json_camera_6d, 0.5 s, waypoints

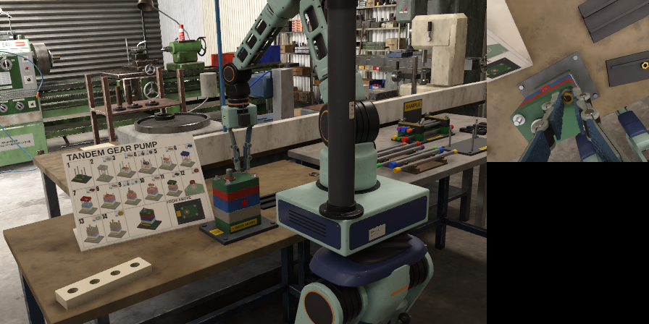R -4 5 1486, 5 96 28, 93 -15 33, 16. Base. Camera 608, -5 -96 -27
{"arm": {"position": [-0.004, 0.005, 1.486], "rotation": [-0.358, -0.243, 0.902, 0.932, -0.148, 0.330], "gripper": 0.016}, "base": [0.000, 0.000, 0.000]}

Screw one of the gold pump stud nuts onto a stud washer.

{"arm": {"position": [-0.005, 0.007, 1.487], "rotation": [-0.320, -0.248, 0.914, 0.946, -0.139, 0.294], "gripper": 0.013}, "base": [0.000, 0.000, 0.000]}
